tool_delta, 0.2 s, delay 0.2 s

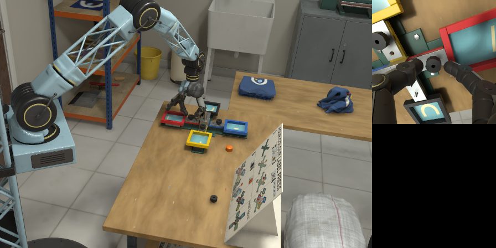R 94 1040 1813, 3 100 -3, -83 4 56, 33, tips 0 -30 176, 30 114 166, 0 27 178, -30 116 165. Base. Camera 1117, 4 52 85, 100 -7 0

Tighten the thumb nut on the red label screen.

R501499502500496410501t500500500i500511491m500501500r500508493
